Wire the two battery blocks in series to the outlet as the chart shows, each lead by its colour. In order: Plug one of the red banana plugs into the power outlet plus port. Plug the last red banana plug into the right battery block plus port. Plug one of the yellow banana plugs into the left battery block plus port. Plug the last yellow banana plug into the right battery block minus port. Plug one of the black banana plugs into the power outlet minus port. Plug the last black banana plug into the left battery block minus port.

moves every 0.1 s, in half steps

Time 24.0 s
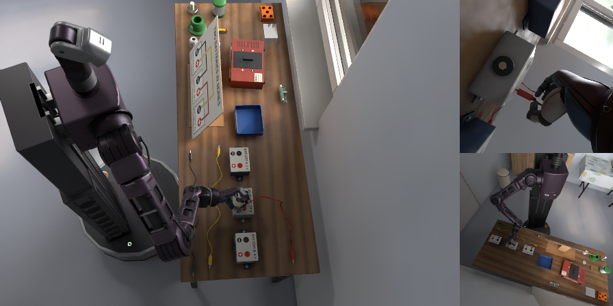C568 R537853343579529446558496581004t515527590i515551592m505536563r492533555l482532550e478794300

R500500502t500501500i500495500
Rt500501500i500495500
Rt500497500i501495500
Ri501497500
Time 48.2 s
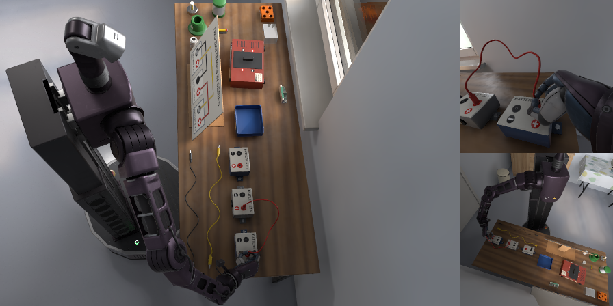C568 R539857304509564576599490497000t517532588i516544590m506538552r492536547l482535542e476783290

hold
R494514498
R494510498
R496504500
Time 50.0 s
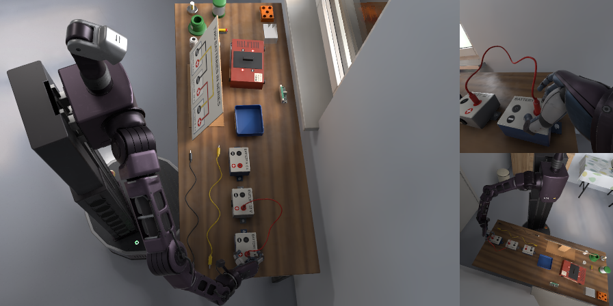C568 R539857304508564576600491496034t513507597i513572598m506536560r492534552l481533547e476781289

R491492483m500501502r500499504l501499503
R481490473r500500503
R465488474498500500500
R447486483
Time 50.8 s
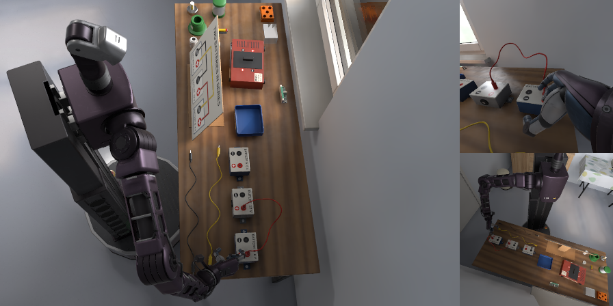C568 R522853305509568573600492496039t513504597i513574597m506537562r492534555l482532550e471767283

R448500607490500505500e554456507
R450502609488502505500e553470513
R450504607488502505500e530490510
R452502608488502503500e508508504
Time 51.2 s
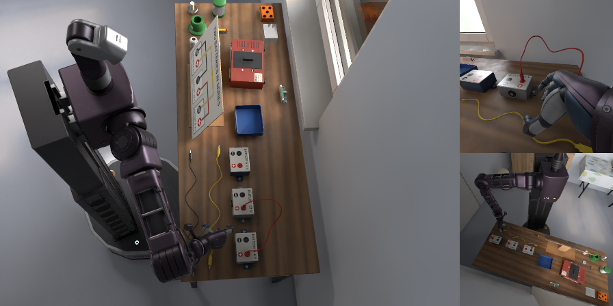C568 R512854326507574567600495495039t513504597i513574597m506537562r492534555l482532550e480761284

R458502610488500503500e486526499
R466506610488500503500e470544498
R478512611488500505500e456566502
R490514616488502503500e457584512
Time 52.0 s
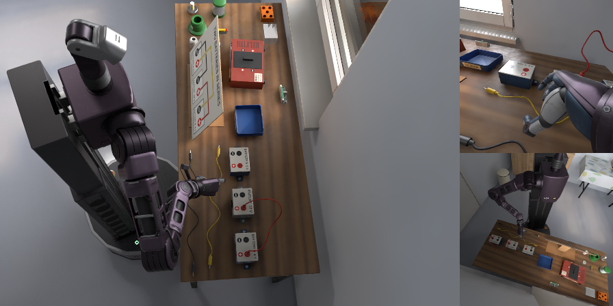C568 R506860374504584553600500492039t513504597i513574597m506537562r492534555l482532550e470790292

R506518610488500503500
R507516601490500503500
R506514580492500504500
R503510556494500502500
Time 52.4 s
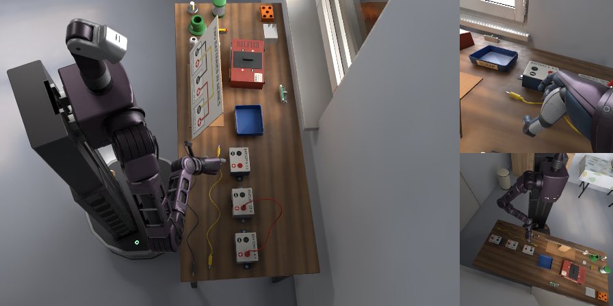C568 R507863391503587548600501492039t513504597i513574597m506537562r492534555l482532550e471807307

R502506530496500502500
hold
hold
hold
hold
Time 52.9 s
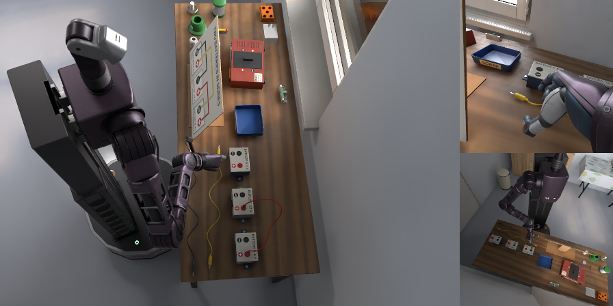C568 R507864394502588547600502492039t513504597i513574597m506537562r492534555l482532550e472809311

hold
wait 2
R501510512
R503522522
R504534534
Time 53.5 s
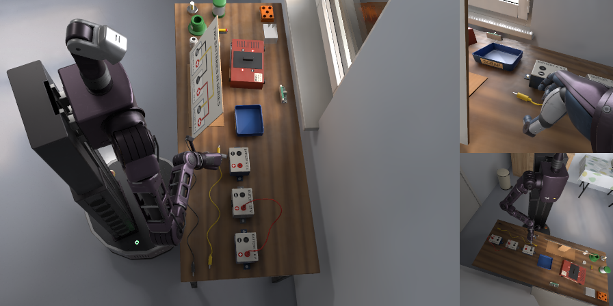C568 R508866396502588547600502492039t513504597i513574597m506537562r492534555l482532550e472811313

R504540538
R502536530
R497530518
R489518509
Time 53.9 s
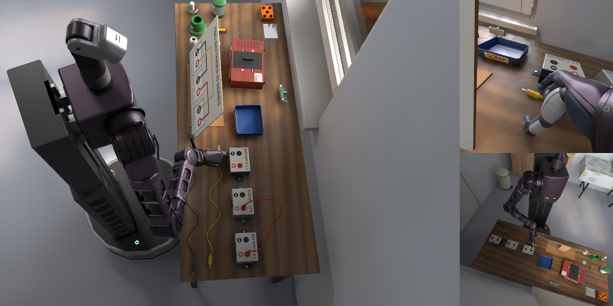C568 R508874402502588547600502492039t513504597i513574597m506537562r492534555l482532550e471815319

R482510505
R480504503
R484502503
R492500504
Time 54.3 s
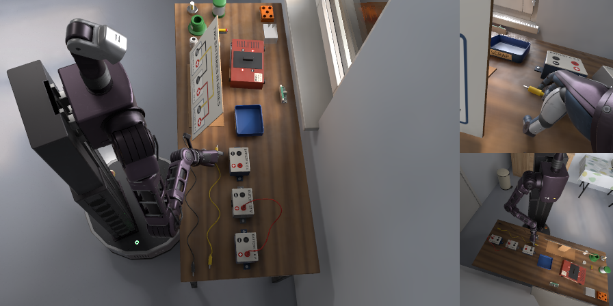C568 R505875403502588547600502492039t513504597i512575597m506537562r492534555l482532550e469816320

R496500502
hold
hold
hold
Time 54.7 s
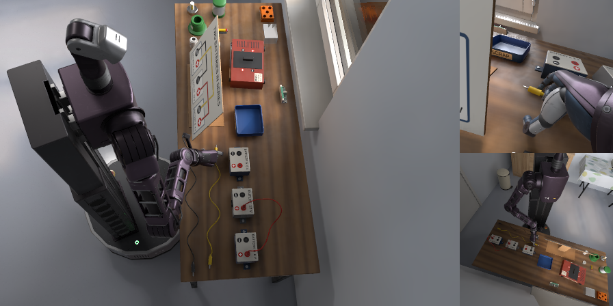C568 R504875403502588547600502492039t513504597i512575597m506537562r492534555l482532550e468816320

hold
R506504502t500505494i500495494
R512506505
R514506505500500498500i500496495
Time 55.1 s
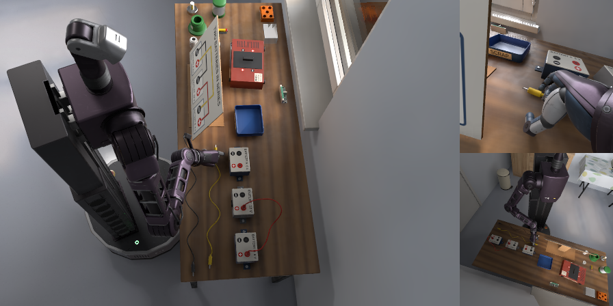C568 R505875403502588547600502492032t513508592i513570593m506537562r492534555l482532550e469817320

R510506505500500496500t500505498i500496499
R506504502498500494500t500505499i500496500
R506504502498500494500t501505500i501495500
R506504500t501504500i501495500
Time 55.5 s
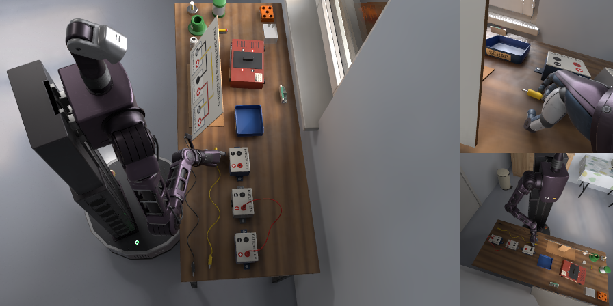C568 R507876403505588546600498492024t513514591i513564592m506537562r492534555l482532550e469817321

R506504500500502496500i501495500
R506504500500502494500t500502500i500495500
R506506500t499502500i500495500
R508506500498500496500t499502500i500495500
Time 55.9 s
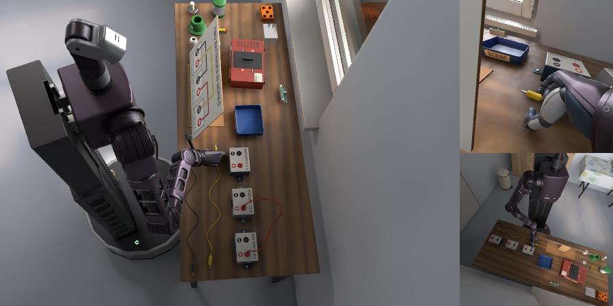C568 R508876403508588547600496492019t515515590i514558592m506537562r492534555l482532550e468817322

R510506501t499504500i501495500
R510506501t499505500i501495500
R510504501t499505501i501495500
R510504499i501495500
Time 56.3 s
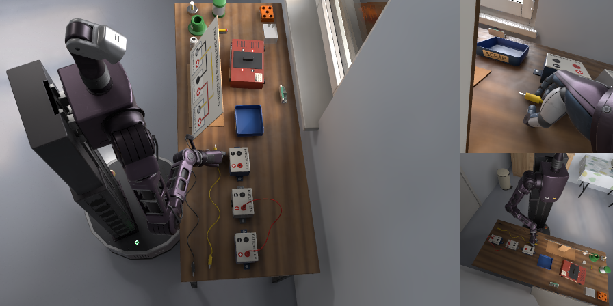C568 R510877403509588546600495492012t516520590i515552592m506537562r492534555l482532550e469817322

R510504499t498504501i500495500
Rt499505500i500495500
R506504500t498505500i500495500
Rt499505500i501495500
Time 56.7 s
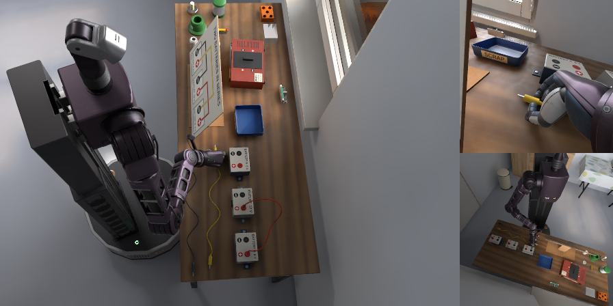C568 R511877403509588546600495492004t516524590i515546592m506537562r492534555l482532550e469817322

Rt498501500i500497499
Rt500510496i502490493m500500499r500500499l500501499
Rt501521488i504482484m500500497r500500497l500500498
Rt503528482i506477478l501500498
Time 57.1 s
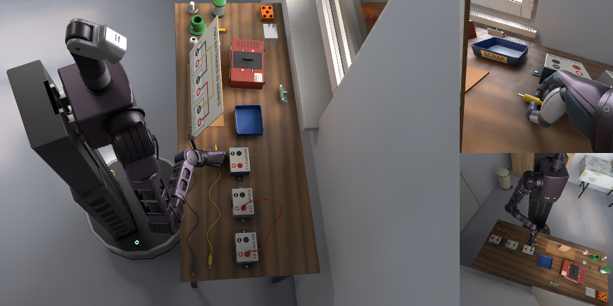C568 R511877403509588546599494492002t516526590i516545591m506537560r492534554l482533549e470817322

Rm500500497r500500498l501500498
Rt503527481i506476478m500500497r500500498l501500498
Rr500500498l500500498
R500496500m500500497r500500498l500500498
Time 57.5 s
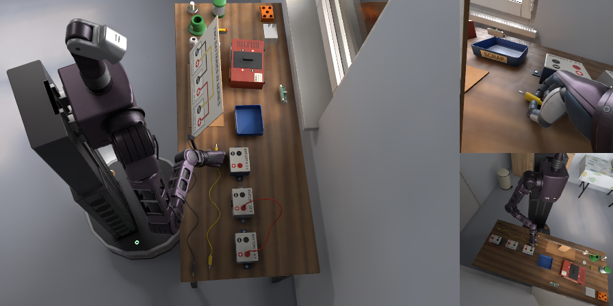C568 R511877403509588546599494492000t516528590i516545591m506537557r492534551l483533546e470817322

R500486500
R500470502t502524482i506476479m500500498r500500498l500500498
R500460502t502521487i505479484m500500498r500500498
R500464502t501517490i504482488m500500498r500500498l500501498
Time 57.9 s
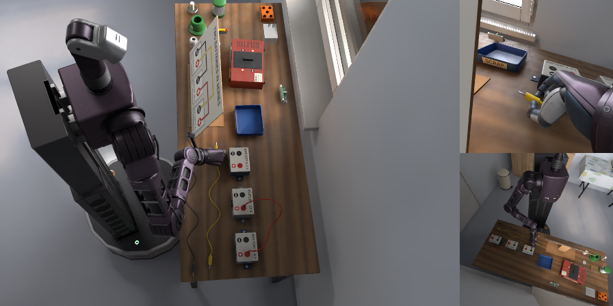C568 R511871402509588546599494492000t516528590i516545592m506537554r492534549l482533544e470816320

R500474502t500512493i503486491m500500498r500501498
R500486502m500501498
Rt501513493r499501499l500501499
hold
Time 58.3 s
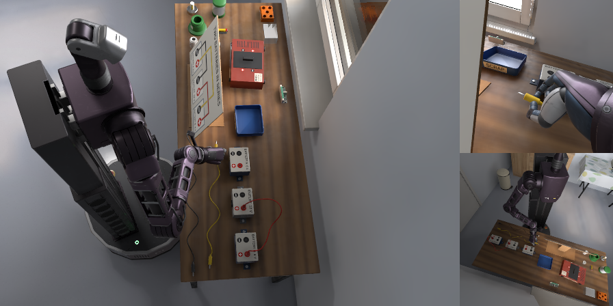C568 R511868402509588546599494492002t515527590i516545592m506538552r492535547l482534542e471815319

hold
R500492502496498498500
R500480502488494495500r500501500
R502466504479488489500
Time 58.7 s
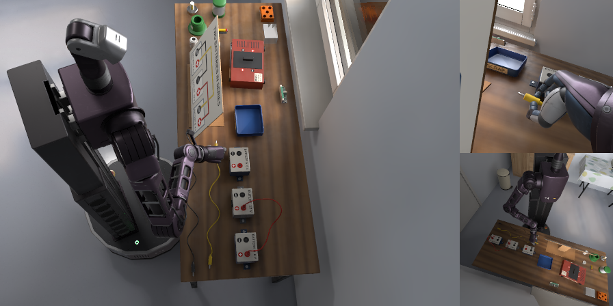C568 R511866402510590542600492495002t515527590i516545592m506538552r491535547l482535542e472815319

R504454502469482482500
R508450498461478478500e514502509
R516452493455476476500e495508512
R523460489453474473500e481514513
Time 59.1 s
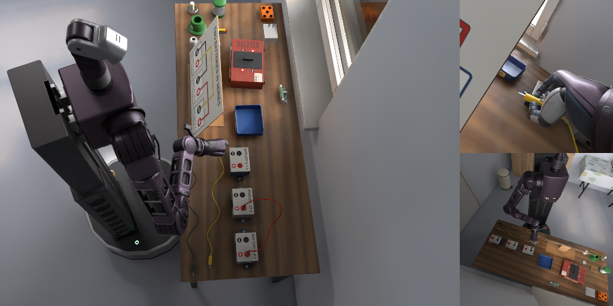C568 R513858401518596522597479511002t515527590i516545592m506538552r492536547l482535542e474816321

R527468483451472473500t501515492i503485490m500500501e477512511
R529474482451472473500t502518489i504483487e475512509
R529476482451474473500t503521487i505481485e475512511
R529476482451474473500t503523485i505479483e473510509
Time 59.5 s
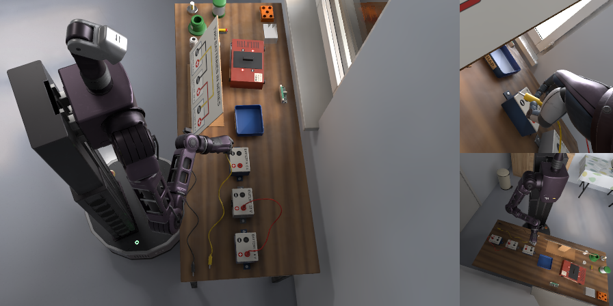C568 R520851396536593492587470540001t516527590i516544592m506538553r492536547l482535542e470818323

R529476482451474473500t503525482i506478480e474510507
R529476480451472473500t503527479i506476477e486502499
R529478480451474473500t503527480e511494491
R529478480451474471500e529484482
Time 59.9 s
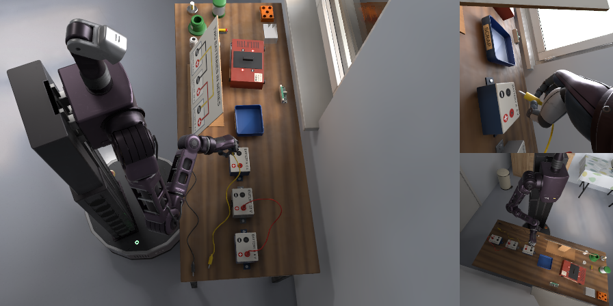C568 R527846391555578471571473565001t516528590i516545592m506538553r492536547l482535542e468819323

R531480480451474471500t503525482i506476479e535478478
R529482480451474473500t502521486i505479483m500500499r500501499l500501500e535476476
R525490481453474475500t501517490i504483488m500501498l500501499e531478476
R519508485459476478500t501513493i503487491
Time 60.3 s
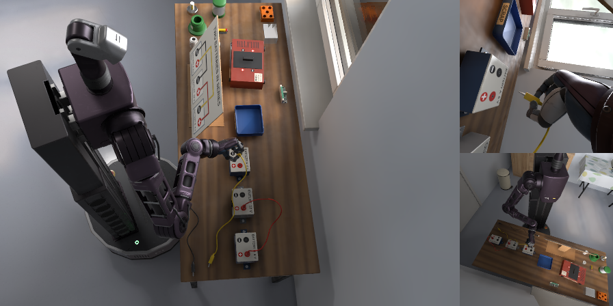C568 R533842386574555461554486583001t516528590i516545592m506539551r492536546l482536542e474814319

R515526489465480482500e521486487
R508540494475486487500m500499501l500500501e512492497
R502548498481490489500
R500540500488494493500
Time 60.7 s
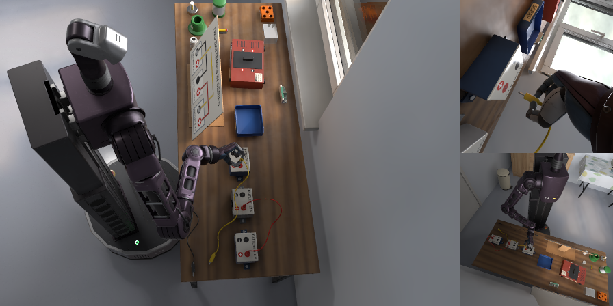C568 R535849385582541460546496589002t516527590i516545592m506538552r492537546l481536542e477813318

R498528502492496496500
hold
hold
R500500502
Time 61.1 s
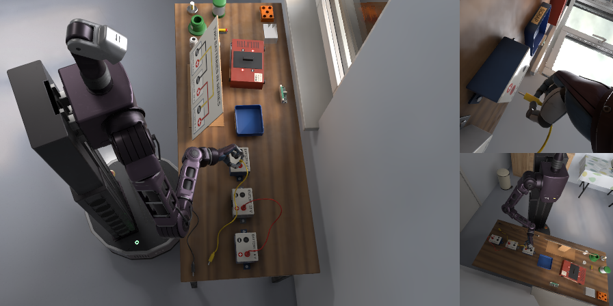C568 R535852385583538460544498590002t516527590i516545592m506538552r492537546l481536542e476814319

hold
hold
hold
R500504502496500500500
R502508502492500498500
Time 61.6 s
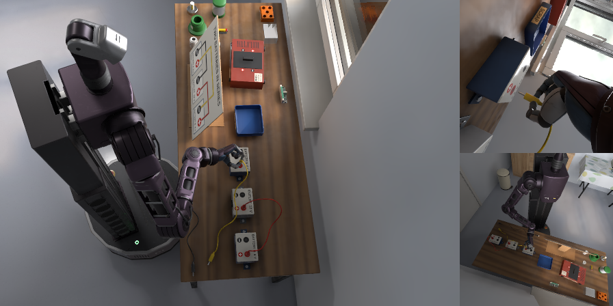C568 R535852385583539460544498590002t516527590i516545592m506538552r492537546l481536542e476814319

R502514502492500498500
R502518502494500498500
R500520504
R500518502498500500500
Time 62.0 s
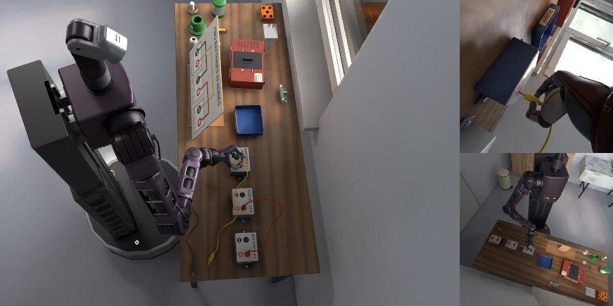C568 R536855385584535458544501590002t516527590i516545592m506538552r492537546l481536542e476815321

R498516502
R498514500t502517491i504484489r500500501
R500510500t502519488i504482486
Rt503522486i505480484
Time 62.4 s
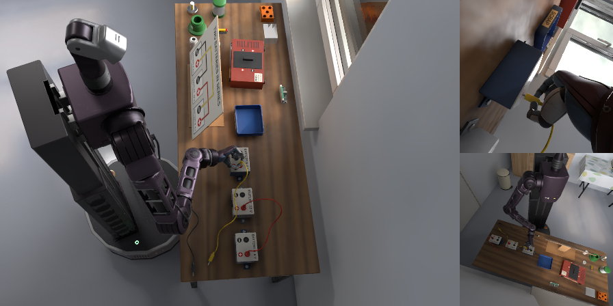C568 R535857385584535458544502590001t515527590i516545592m506538552r492536547l481536542e476815322

Rt504524484i506478481
Rt504526482i506476479
Rt505527480i507476477
Rt502515492i503485490
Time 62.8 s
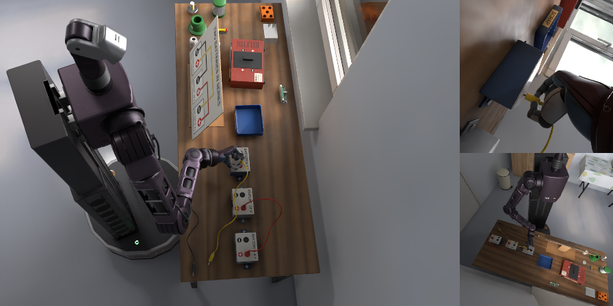C568 R536858385584535458544502590001t515528590i516545592m506538552r492536547l481536543e476815322

R498504500t500499500i500499500
R498502500t500497500i500502500
Rt500495500i500503499
R500500500t500492500i499510499m500499502r500500501l500499502
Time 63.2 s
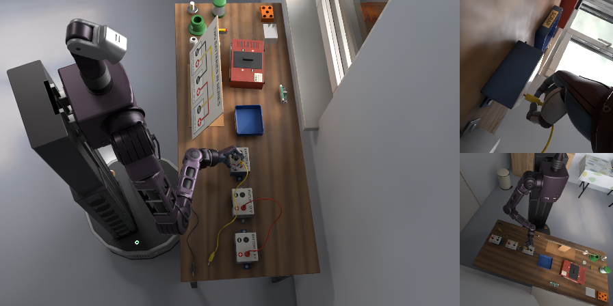C568 R535858385584535458544502590005t515525590i515548592m506538552r492536547l481536543e476815321

Ri499510499m500499505r500498505
R498494500t500500501i499506500m500500506r500499503l501498504
R498488500t500504500i500501500m500500505r500498505l501499502
R498482500t500504500i500499500m499500505r500499504l501498503
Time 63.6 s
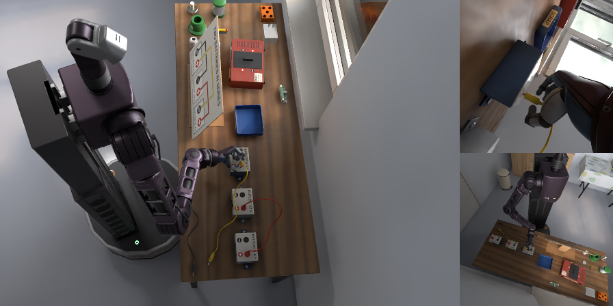C568 R535857385584535458544502590013t514521591i514556592m506537558r492535551l482534546e476815321

R500478500r500499504l501499503
R500482500r500500502
Rm500500501
Rl500500501
